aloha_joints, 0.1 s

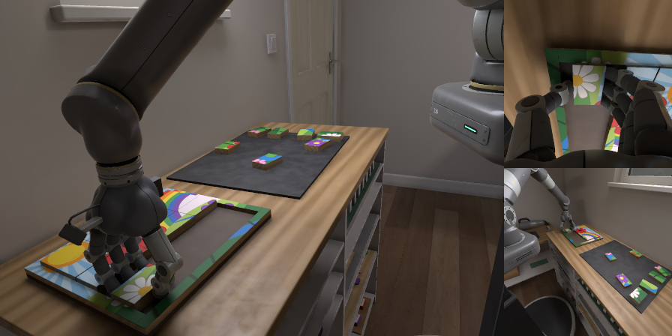R joints -31 57 -21 80 8 53 16, 682 189 35, 3 -2 -100, 90 -44 4, 48, tips 0 -36 175, 30 35 178, 0 35 178, -30 35 178. Torso joints 844. Base. Camera 448 625 385, 10 -93 -36, -99 -7 -8
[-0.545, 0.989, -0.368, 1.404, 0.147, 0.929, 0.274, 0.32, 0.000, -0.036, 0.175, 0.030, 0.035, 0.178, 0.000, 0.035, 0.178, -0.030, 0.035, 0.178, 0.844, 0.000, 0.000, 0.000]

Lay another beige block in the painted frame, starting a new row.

[-0.549, 0.989, -0.371, 1.408, 0.147, 0.922, 0.279, 0.22, 0.000, -0.015, 0.170, 0.030, 0.023, 0.175, 0.000, 0.024, 0.175, -0.030, 0.024, 0.175, 0.844, 0.000, 0.000, 0.000]
